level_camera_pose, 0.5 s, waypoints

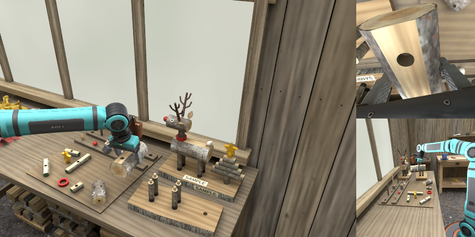R -188 760 974, 12 97 19, -93 4 36, 79. Base. Camera 930, 1 50 86, 100 -1 0
R453690493512597519407504536079 B500500500

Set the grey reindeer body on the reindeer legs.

R465682484521597512448501586069
